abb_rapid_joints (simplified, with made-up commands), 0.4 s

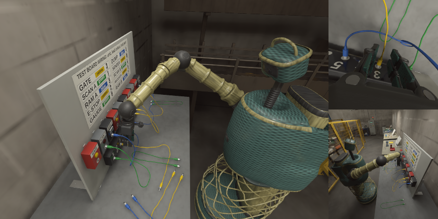R joints 123 9 56 84 -56 -68 60, 795 107 123, 7 0 -100, 0 100 0, 33. Torso joints 486. Base. Camera 539 746 831, 6 -81 -58, -100 -10 2
MoveAbsJ [122.8,8.7,56.4,84.4,-56.2,-67.9,60.4], v10, fine, tool0;
g_MoveTo 33.3;
Set_torso [486.1];
Set_base [0.0,0.0,0.0];

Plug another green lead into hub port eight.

MoveAbsJ [124.5,12.7,63.6,88.5,-57.3,-73.4,39.1], v200, fine, tool0;
Set_base [0.0,0.1,0.0];
